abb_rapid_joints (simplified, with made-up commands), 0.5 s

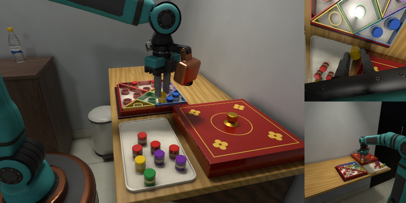R joints 0 -6 112 0 74 53, 587 -2 99, 0 -1 -100, 80 60 -1, 26. Camera 499 -579 366, 8 88 -46, 100 -10 0
MoveAbsJ [0.1,-5.7,112.2,-0.4,73.6,53.3], v10, fine, tool0;
g_MoveTo 26.1;

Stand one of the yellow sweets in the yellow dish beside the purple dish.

MoveAbsJ [-13.4,-4.1,110.9,0.1,73.2,66.7], v300, fine, tool0;
g_MoveTo 23.0;
